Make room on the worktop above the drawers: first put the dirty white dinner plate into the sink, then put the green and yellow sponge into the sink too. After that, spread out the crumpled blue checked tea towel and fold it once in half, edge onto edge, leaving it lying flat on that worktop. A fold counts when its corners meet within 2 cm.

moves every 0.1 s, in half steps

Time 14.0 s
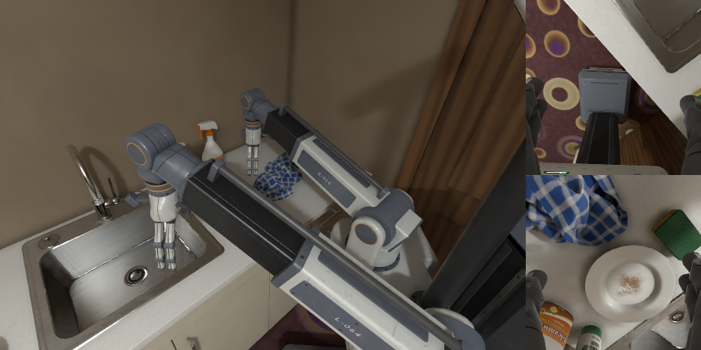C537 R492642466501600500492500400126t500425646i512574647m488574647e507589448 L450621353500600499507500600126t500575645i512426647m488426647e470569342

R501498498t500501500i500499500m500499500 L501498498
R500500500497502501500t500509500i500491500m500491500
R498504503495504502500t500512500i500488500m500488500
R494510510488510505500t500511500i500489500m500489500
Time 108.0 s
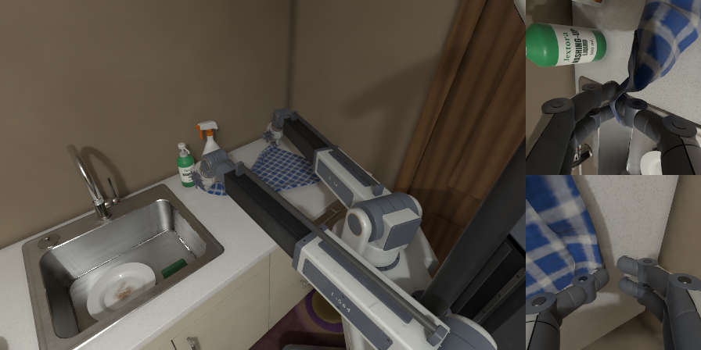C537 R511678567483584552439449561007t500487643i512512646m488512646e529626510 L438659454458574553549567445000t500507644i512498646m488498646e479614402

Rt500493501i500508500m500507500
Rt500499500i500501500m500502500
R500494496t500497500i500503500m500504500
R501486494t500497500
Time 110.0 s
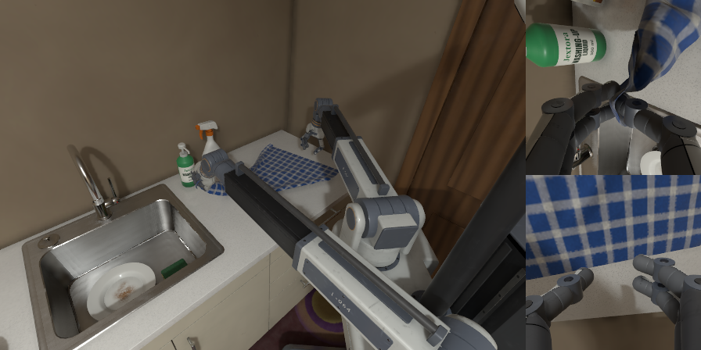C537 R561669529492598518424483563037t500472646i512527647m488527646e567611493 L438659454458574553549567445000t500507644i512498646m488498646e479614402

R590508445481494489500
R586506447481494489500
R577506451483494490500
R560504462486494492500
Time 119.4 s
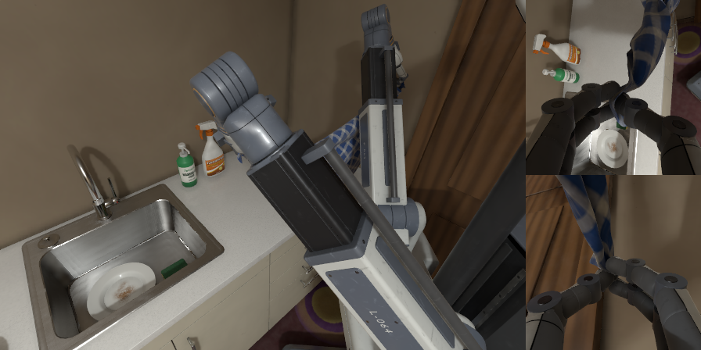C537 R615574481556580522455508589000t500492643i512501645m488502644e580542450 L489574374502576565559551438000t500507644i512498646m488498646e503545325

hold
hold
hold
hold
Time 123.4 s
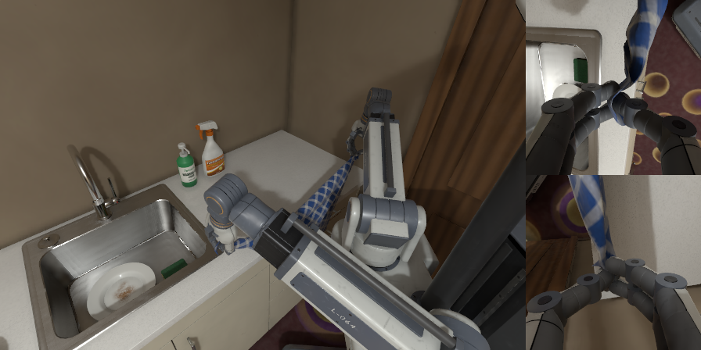C537 R591643482491598517435481573000t500492643i512501644m488502645e591592448 L469643368481594528562533429000t500507644i512498647m488498646e500593337

R426518585522502494500 L438520578499498511500
R427522586521502496500 L438520578499498511500
R427526586520502497500 L438524578500498512500
R428528584517502498500 L440526579501498510500
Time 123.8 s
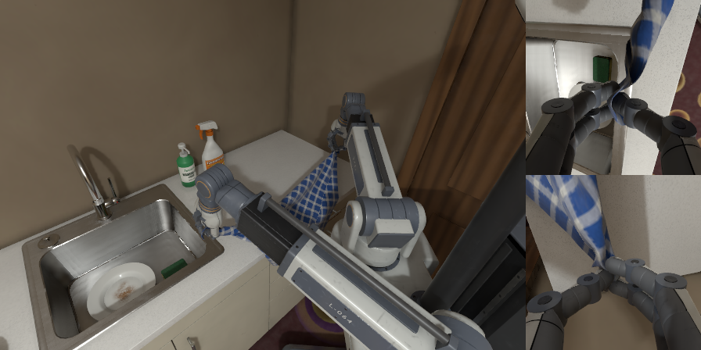C537 R576648500496595530435474571000t500492643i512501644m488502645e578597457 L456648385474593526561537429000t500507644i512498647m488498646e491597353

R431532583514502499500 L441530577504500509500
R433536584512500500500 L443532578506500510500
R434540582508500502500 L442536575508500511500
R436542583507500504500 L445536575510500510500
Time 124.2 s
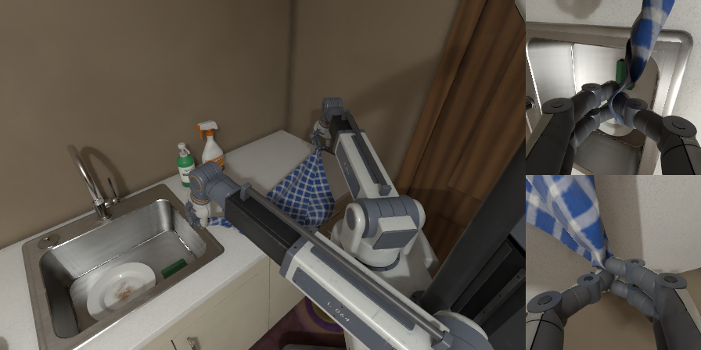C537 R564655516497593537435470570000t500492643i512501644m488502645e566604470 L446654399469591528559542431000t500507644i512498647m488498646e482603366

R437544581506500506500 L445538575510500510500
R437544581 L445540575510500510500
R437546580504498505500 L445540575510500510500
R439546581 L445538575513500510500
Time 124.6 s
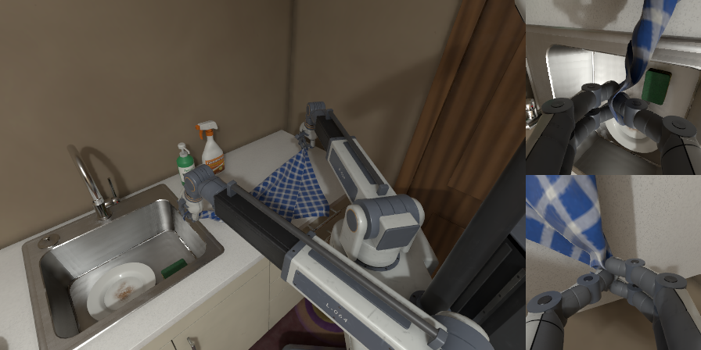C537 R550666535494592540435466569000t500492643i512501644m488502645e557612486 L433664417463586535555551434000t500507644i512498647m488498646e474612378

R441544577504500505500 L449538572511500509500
R444538572503500504500 L451536567511502509500
R458530555503500504500 L465526551508502507500
R472518535 L476516530506500506500
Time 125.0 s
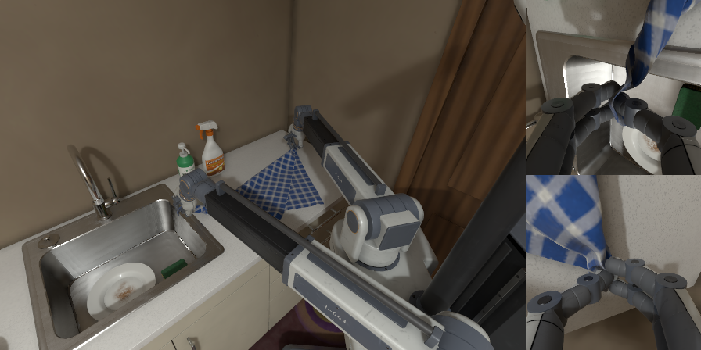C537 R539675551492591541436464568000t500492643i512501644m488502645e548620501 L423672431459581541552558437000t500507644i512498646m488498646e466621388

R489508517 L490504513
hold
R501496498501500503500 L501498498
hold
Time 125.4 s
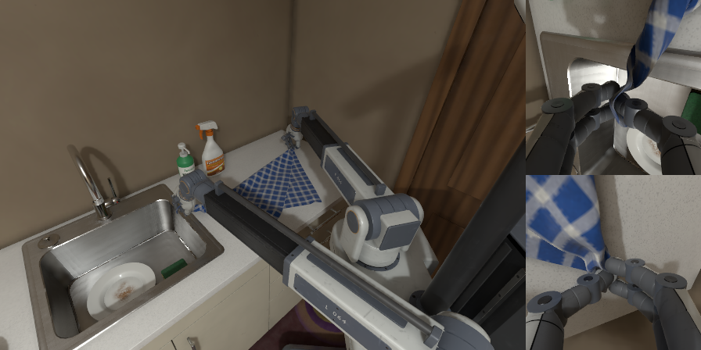C537 R537677553492591541436463568000t500492643i512501644m488502645e547621503 L422673434457580542552559438000t500507644i512498646m488498646e466623390

hold
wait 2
R504494497
hold
hold
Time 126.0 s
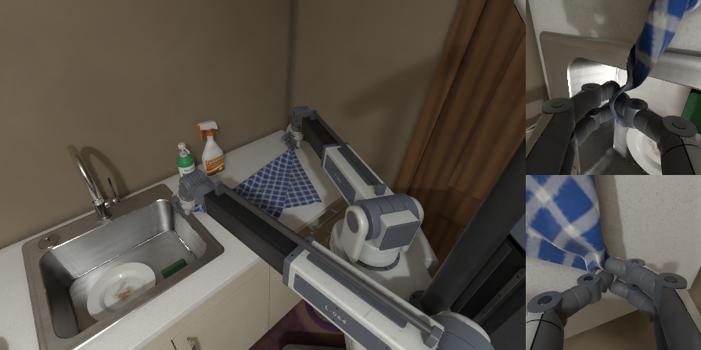C537 R537676553491591541437463568000t500492643i512501644m488502645e548621503 L422673434457580542552559438000t500507644i512498646m488498646e466623390

L501496498
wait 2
Lt500474484i500521487m500520488
Lt500490493i500505494m500505495
Lt500509500i500487499m500487500
Lt500516502i500481501m500481501
Lt500518503i500480501m500480501
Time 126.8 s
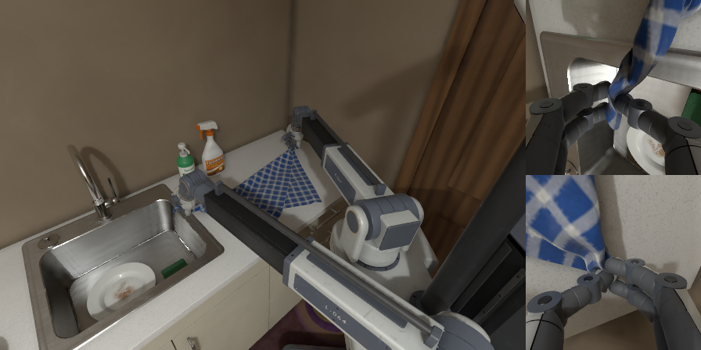C537 R537676553491591541437463568000t500492643i512501644m488502645e548621503 L422673434457580542552559438001t500510643i512492645m488492645e466623390

Lt500511502i500488501m500488501
Lt500504500i500496500m500496500
hold
L503492495t500503500i500497500m500497500
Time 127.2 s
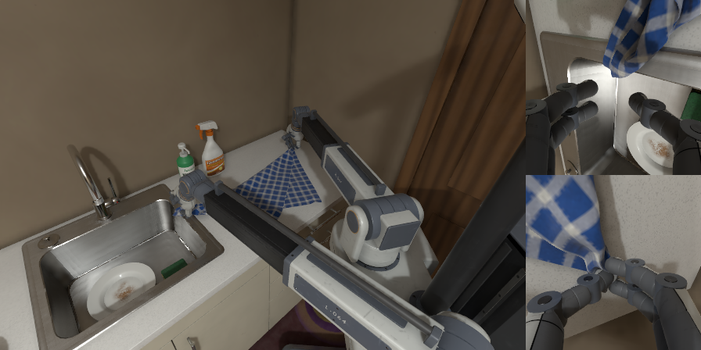C537 R537676553491591541437463568000t500492643i512501644m488502645e548621503 L422673434457580542552560438029t500524645i512477646m488477646e466623390

L507482492
L514464487
L522444480
L541440479497498496500t500502500i500498500m500498500
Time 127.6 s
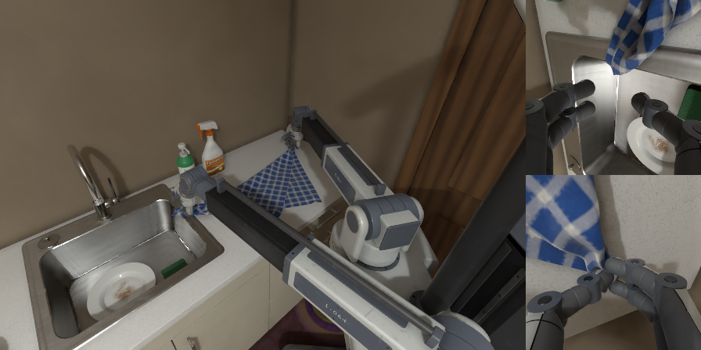C537 R537676553491591541437463568000t500492643i512501644m488502645e547621503 L424667431457580542552560438035t500526645i512474647m488475646e468617388

L568452481492492489500
L594476488489488483500
L608498496486484476500
L613514499484484475500
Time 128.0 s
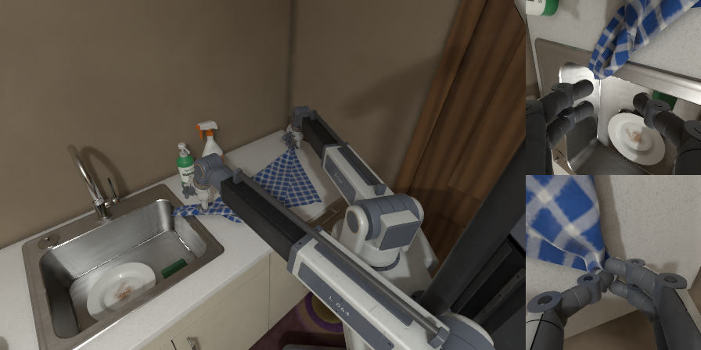C537 R537676553491591541437463568000t500492643i512501644m488502645e548621503 L438661428462586535560552439038t500528645i512473647m488473646e480610389

L612516500482484474500
L615518500483484472500
L615518500483482472500
L615518500483482472500
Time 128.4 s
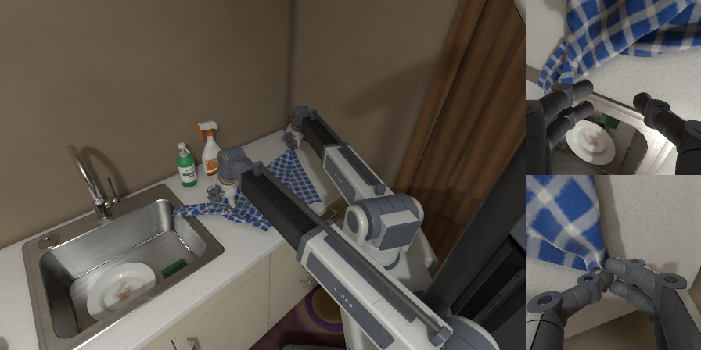C537 R537676553491591541437463568000t500492643i512501644m488502645e547621503 L464666428477596518576530443038t500528645i512473647m488473646e493609396

L612518500483482472500
L607518500485484473500
L606518499484484475500
L591514498487486479500
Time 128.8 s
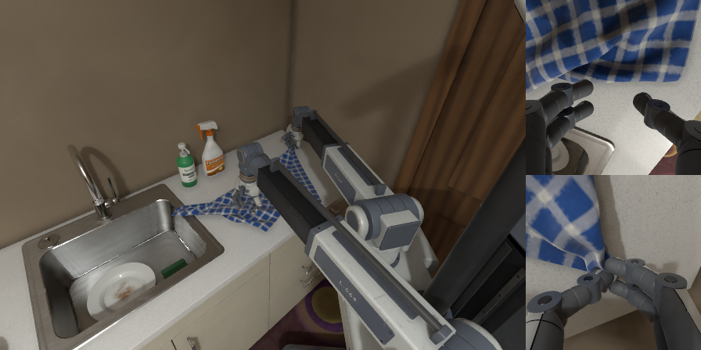C537 R537676553491591541437463568000t500492643i512501644m488502645e547621503 L487670427492600505586509450038t500528645i512473647m488473646e504610402

L564510499491490483500
L535504499494496490500
L514500499
L505498498
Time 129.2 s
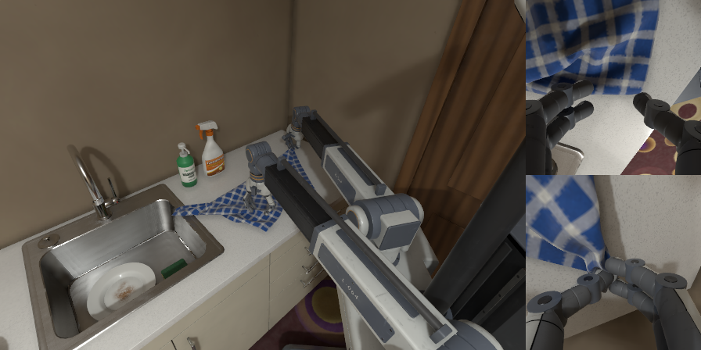C537 R537676553491591541437463568000t500492643i512501644m488502645e547621503 L496671427500600500589500454038t500528645i512473647m488473646e508611405

hold
hold
L499506497
L501516498
L500532500
